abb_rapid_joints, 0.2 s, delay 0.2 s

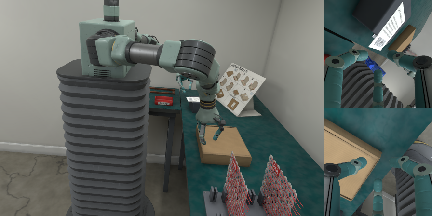R joints 99 37 -125 114 -122 64 64, 468 -172 152, 14 7 -99, -99 0 -14, 46, tips 0 -31 147, 27 15 147, -27 15 147. L joints 40 75 -70 56 -53 87 -81, 409 513 125, 29 -73 -62, 92 3 39, 40, tips 0 27 147, 24 -14 147, -25 -14 147. Torso joints 469. Base. Camera 285 -1052 661, -2 91 -41, 100 5 7
T_ROB_R: MoveAbsJ [99.2,36.7,-124.9,114.3,-121.8,64.3,63.7], vmax, fine, tool0;
T_ROB_R: g_MoveTo 45.8;
T_ROB_R: Set_thumb [0.0,-31.0,146.8];
T_ROB_R: Set_index [26.8,15.5,146.9];
T_ROB_R: Set_middle [-26.7,15.4,146.6];
T_ROB_L: MoveAbsJ [40.5,75.3,-70.4,56.3,-53.0,86.7,-80.8], vmax, fine, tool0;
T_ROB_L: g_MoveTo 39.9;
T_ROB_L: Set_thumb [0.0,27.4,146.6];
T_ROB_L: Set_index [24.4,-14.1,146.6];
T_ROB_L: Set_middle [-24.5,-14.1,146.7];
Set_torso [469.1];
Set_base [0.0,0.0,0.0];

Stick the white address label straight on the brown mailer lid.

T_ROB_R: MoveAbsJ [99.2,36.7,-124.9,114.1,-121.7,64.3,63.6], vmax, fine, tool0;
T_ROB_R: g_MoveTo 45.9;
T_ROB_R: Set_index [27.1,15.7,147.0];
T_ROB_R: Set_middle [-26.4,15.3,147.0];
T_ROB_L: MoveAbsJ [37.0,72.1,-69.9,55.9,-50.4,81.8,-80.8], vmax, fine, tool0;
T_ROB_L: g_MoveTo 22.7;
T_ROB_L: Set_thumb [0.0,22.4,145.4];
T_ROB_L: Set_index [18.4,-10.9,145.4];
T_ROB_L: Set_middle [-18.1,-11.1,145.5];
